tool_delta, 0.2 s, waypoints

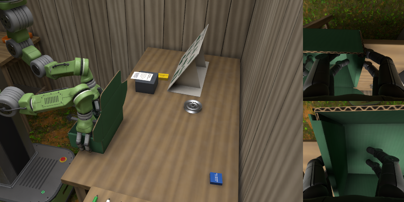R -271 840 777, -1 100 -5, 26 5 96, 65, tips 18 -41 147, 18 40 146, -18 41 147, -18 -40 147. L -241 819 970, 29 95 -9, 27 1 96, 28, tips 18 22 145, 18 -22 145, -18 -18 144, -18 21 145. Base. Camera 1640, 0 61 79, 100 0 0

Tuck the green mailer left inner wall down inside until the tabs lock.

R501499509503501501506t500500500i500506501m500497501r500500500 L502503504499499500481t500492499i500510497m500509498r500488496 B500500500
